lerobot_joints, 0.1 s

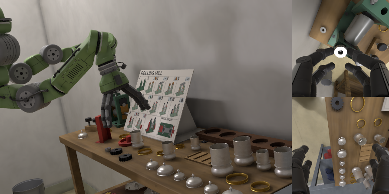R joints 45 -25 93 56 120 148 74, 380 -499 184, 14 -15 -98, 99 1 14, 126, tips 18 -74 147, 18 74 147, -18 74 147, -18 -74 147. L joints -1 49 48 1 41 -128 76, 665 209 176, -6 9 -99, -86 -51 0, 23, tips 19 19 146, 18 -19 146, -18 -19 146, -18 18 146. Torso joints 701. Base. Camera -134 -1593 430, 47 87 -16, 85 -50 -17
{"right_j1.pos": 45.3, "right_j2.pos": -24.6, "right_j3.pos": 93.2, "right_j4.pos": 56.2, "right_j5.pos": 119.8, "right_j6.pos": 148.0, "right_j7.pos": 74.4, "right_grip.pos": 100, "right_thumb_x.pos": 18.4, "right_thumb_y.pos": -73.9, "right_thumb_z.pos": 146.7, "right_index_x.pos": 18.4, "right_index_y.pos": 73.7, "right_index_z.pos": 146.7, "right_middle_x.pos": -18.4, "right_middle_y.pos": 73.7, "right_middle_z.pos": 146.7, "right_ring_x.pos": -18.4, "right_ring_y.pos": -73.7, "right_ring_z.pos": 146.7, "left_j1.pos": -0.9, "left_j2.pos": 49.4, "left_j3.pos": 48.5, "left_j4.pos": 1.1, "left_j5.pos": 40.5, "left_j6.pos": -127.8, "left_j7.pos": 76.1, "left_grip.pos": 18, "left_thumb_x.pos": 18.8, "left_thumb_y.pos": 19.2, "left_thumb_z.pos": 146.3, "left_index_x.pos": 18.4, "left_index_y.pos": -19.5, "left_index_z.pos": 146.2, "left_middle_x.pos": -18.4, "left_middle_y.pos": -19.0, "left_middle_z.pos": 146.3, "left_ring_x.pos": -18.4, "left_ring_y.pos": 18.3, "left_ring_z.pos": 146.3, "t1.pos": 700.8, "forward.pos": 0.0, "left.pos": 0.0, "turn_left.pos": 0.0}

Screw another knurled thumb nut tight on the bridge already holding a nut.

{"right_j1.pos": 45.3, "right_j2.pos": -24.6, "right_j3.pos": 93.2, "right_j4.pos": 56.2, "right_j5.pos": 119.8, "right_j6.pos": 148.0, "right_j7.pos": 74.4, "right_grip.pos": 100, "right_thumb_x.pos": 18.4, "right_thumb_y.pos": -73.8, "right_thumb_z.pos": 146.7, "right_index_x.pos": 18.4, "right_index_y.pos": 73.6, "right_index_z.pos": 146.7, "right_middle_x.pos": -18.4, "right_middle_y.pos": 73.6, "right_middle_z.pos": 146.7, "right_ring_x.pos": -18.4, "right_ring_y.pos": -73.6, "right_ring_z.pos": 146.7, "left_j1.pos": -0.9, "left_j2.pos": 49.2, "left_j3.pos": 48.5, "left_j4.pos": 1.3, "left_j5.pos": 40.5, "left_j6.pos": -127.8, "left_j7.pos": 75.6, "left_grip.pos": 13, "left_thumb_x.pos": 18.9, "left_thumb_y.pos": 17.8, "left_thumb_z.pos": 146.4, "left_index_x.pos": 18.4, "left_index_y.pos": -15.5, "left_index_z.pos": 146.2, "left_middle_x.pos": -18.4, "left_middle_y.pos": -15.0, "left_middle_z.pos": 146.3, "left_ring_x.pos": -18.4, "left_ring_y.pos": 14.3, "left_ring_z.pos": 146.3, "t1.pos": 700.8, "forward.pos": 0.0, "left.pos": -0.2, "turn_left.pos": 0.0}
